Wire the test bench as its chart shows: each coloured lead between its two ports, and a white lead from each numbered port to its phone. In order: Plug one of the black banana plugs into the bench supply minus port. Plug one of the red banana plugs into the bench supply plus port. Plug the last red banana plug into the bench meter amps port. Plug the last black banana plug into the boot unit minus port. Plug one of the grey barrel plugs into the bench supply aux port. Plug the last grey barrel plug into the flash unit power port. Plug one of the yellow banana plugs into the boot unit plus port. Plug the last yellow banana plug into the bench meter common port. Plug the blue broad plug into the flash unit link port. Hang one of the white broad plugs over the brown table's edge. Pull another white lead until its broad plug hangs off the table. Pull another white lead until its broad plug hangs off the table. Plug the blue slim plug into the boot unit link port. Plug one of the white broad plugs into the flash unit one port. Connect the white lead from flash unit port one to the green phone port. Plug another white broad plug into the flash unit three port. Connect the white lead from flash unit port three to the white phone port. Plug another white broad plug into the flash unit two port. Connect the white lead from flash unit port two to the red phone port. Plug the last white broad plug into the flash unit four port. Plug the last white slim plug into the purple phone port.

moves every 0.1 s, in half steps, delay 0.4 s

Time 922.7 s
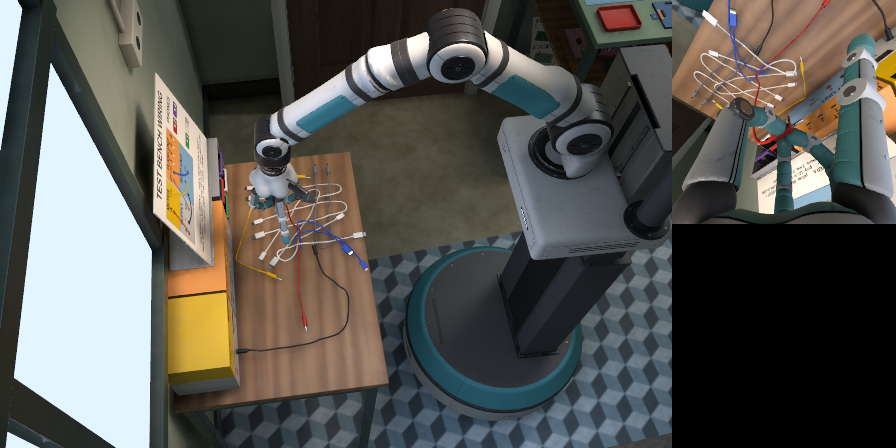C560 R467822460492600500400492503007t500489631i599468641m506509632r493510632l410470645e557701462

R510438531501500504500
R510438531501500506500
R510438531501500506500
R509450527
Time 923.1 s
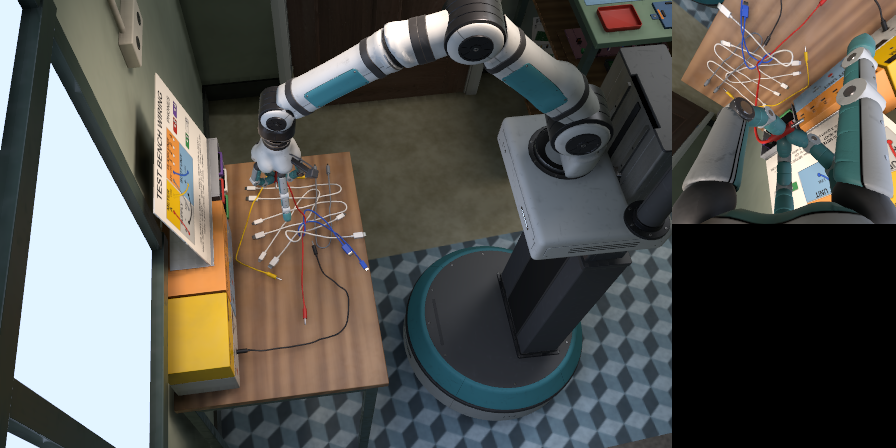C560 R468808467489599500401489503007t500489631i599468641m506509632r493510632l410470645e564693465

R506464519500500502500
R503482508
hold
hold
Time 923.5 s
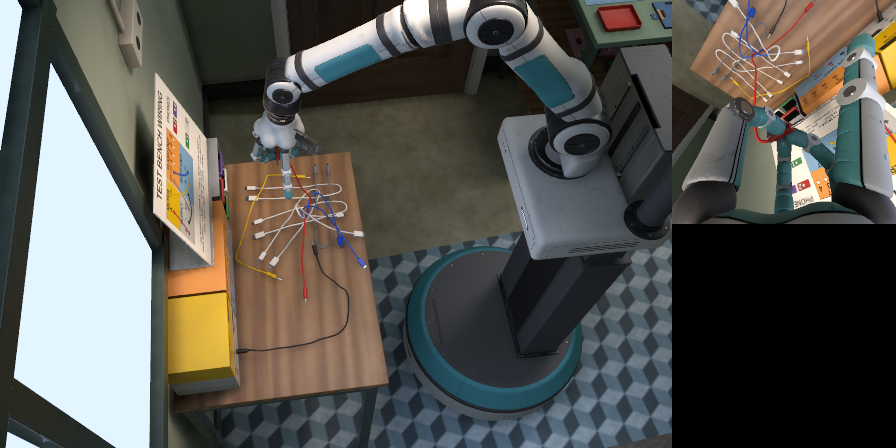C560 R470797472485599501401485503007t500489631i599468641m506509632r493510632l410470645e570688466

hold
hold
hold
hold
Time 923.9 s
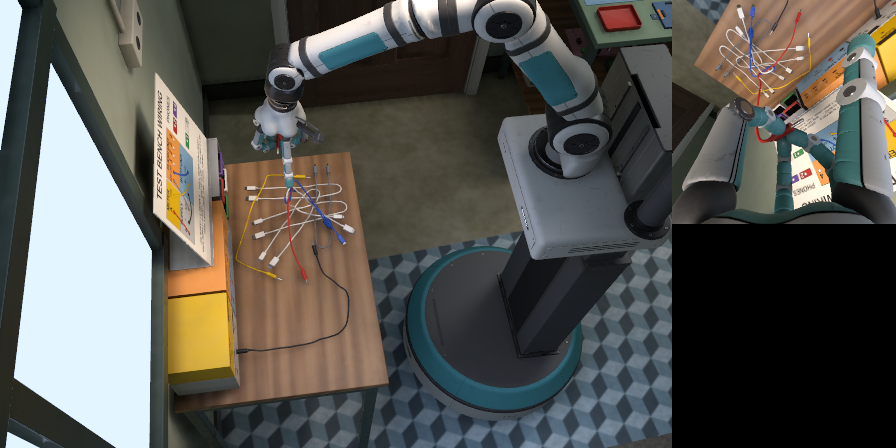C560 R470792475484599501401484503007t500489631i599468641m506509632r493510632l410470645e572687467

hold
hold
hold
R501488512502500502500
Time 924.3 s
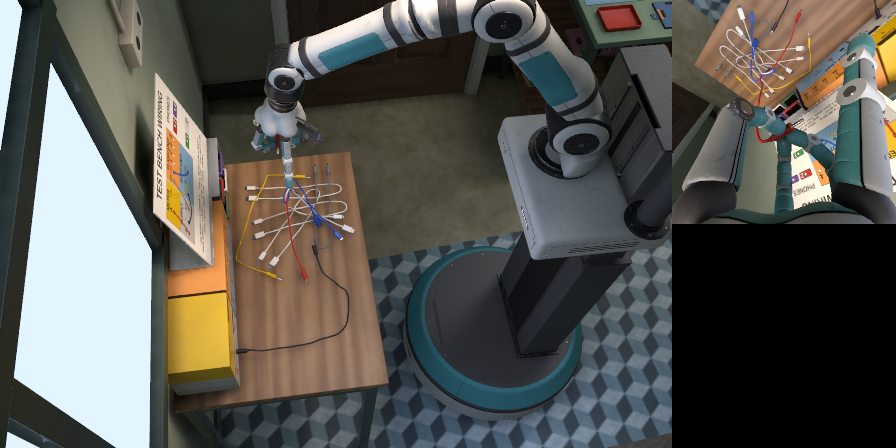C560 R470792475484599501401484503007t500489631i599468641m506509632r493510632l410470645e572687467

R501478522
R500468532501500504500
R499464538501500506500
R499460542
R499460544501500504500
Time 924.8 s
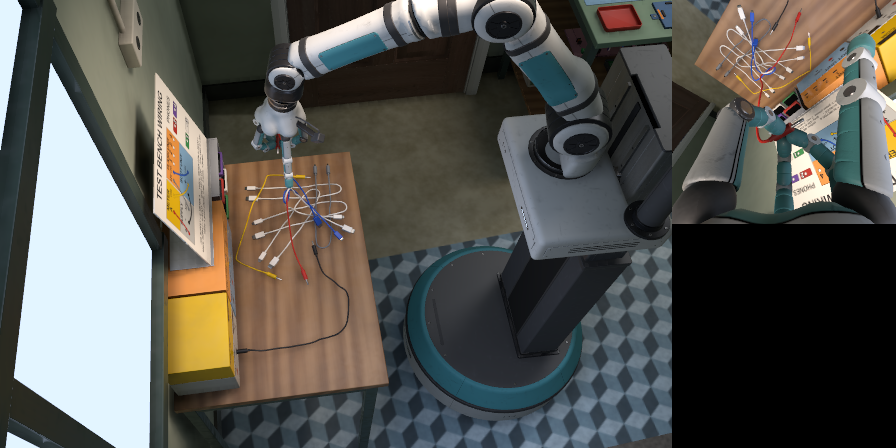C560 R470792476484599501401484503007t500489631i599468641m506509632r493510632l410470645e573687467

R497460542503500506500
R499460542503502506500
R499460540503502504500
R499462540503500504500
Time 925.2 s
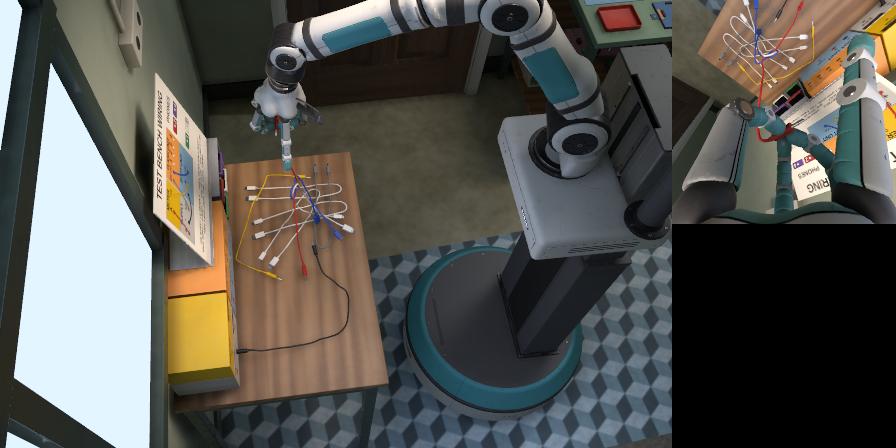C560 R470784483481598502402481502007t500489631i599468641m506509632r493510632l410470645e575685469

R500468534
R501474526501500504500
R500484514
Rt500510492m495490491r506489490l501501501
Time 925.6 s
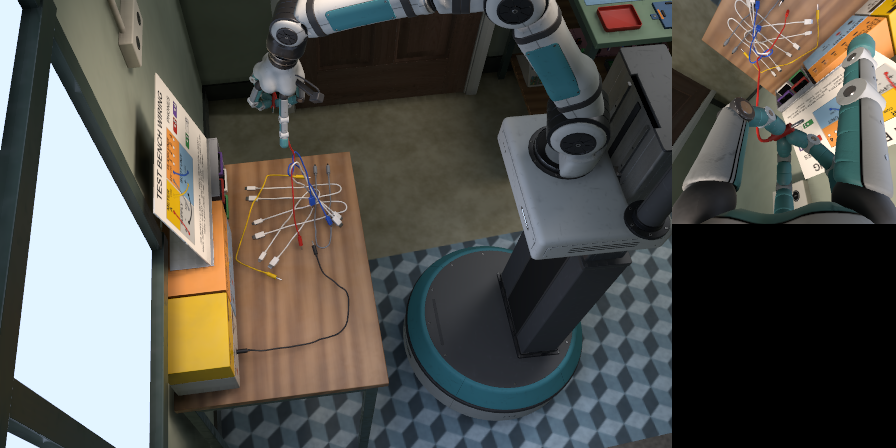C560 R468775493477597504403476503007t500489631i599468641m506509632r493510632l410470645e579683472

R502498500
hold
hold
hold
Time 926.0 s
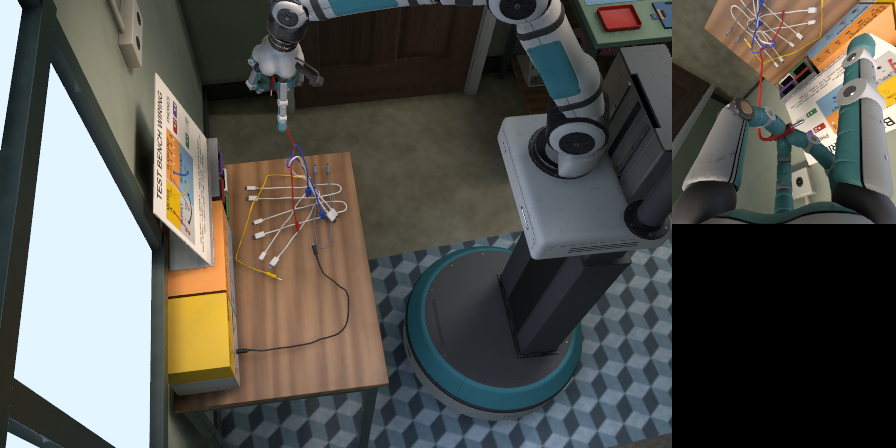C560 R468771498474597505403474502007t500489631i599468641m506509632r493510632l410470645e580683473

hold
hold
hold
hold
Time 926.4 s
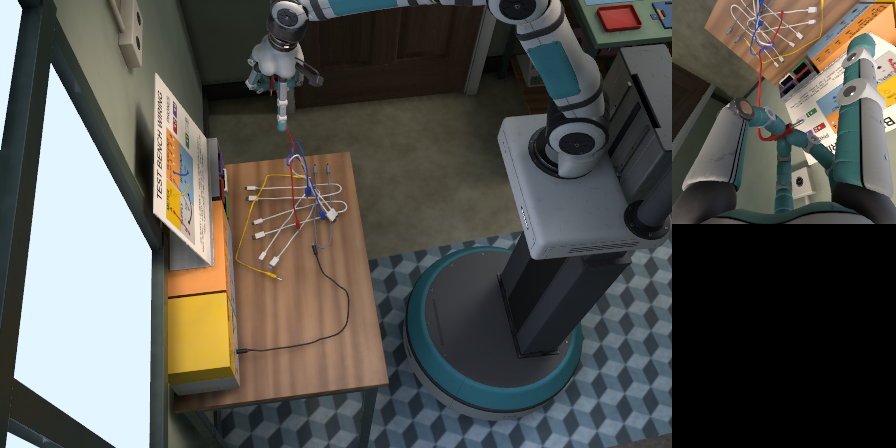C560 R468771498474597505403474502007t500489631i599468641m506509631r493510632l411471645e580683473

hold
hold
hold
hold
